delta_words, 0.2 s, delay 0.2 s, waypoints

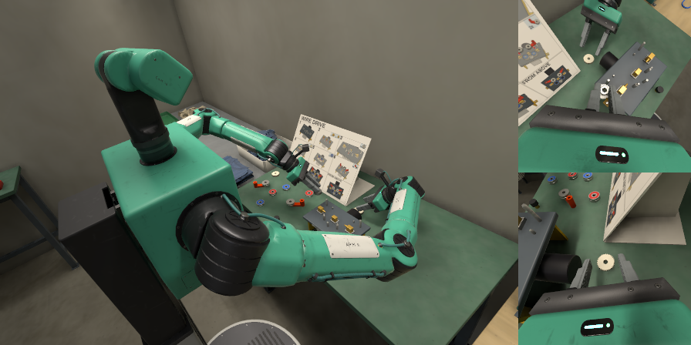R 276 799 847, -56 66 51, 67 0 74, 51. L 98 686 855, 63 74 -25, -37 0 -93, 15. Base. Camera 851, -10 56 82, 98 18 0

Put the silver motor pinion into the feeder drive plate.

R up 1 near 1 L right 8 up 10 near 94 cw 4 close 6 B500499500
